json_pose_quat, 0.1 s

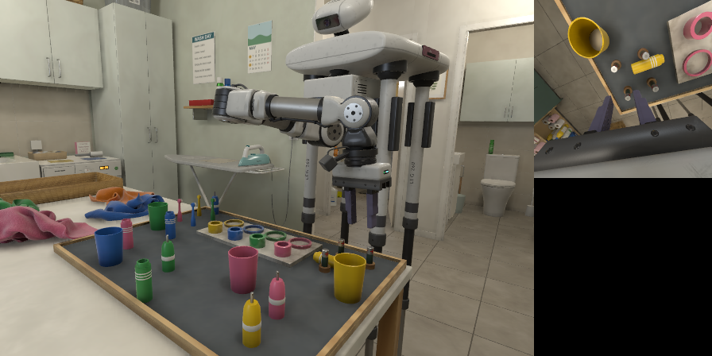R 517 330 133, -6 7 -100, -1 -100 -7, 36. Base. Camera 1090 669 333, -65 -74 -17, -75 66 2
{"arm": {"position": [0.517, 0.330, 0.133], "rotation": [0.033, -0.999, 0.002, 0.031], "gripper": 0.036}, "base": [0.000, 0.000, 0.000]}

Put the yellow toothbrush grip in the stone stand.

{"arm": {"position": [0.518, 0.325, 0.132], "rotation": [0.059, -0.994, 0.068, 0.062]}}
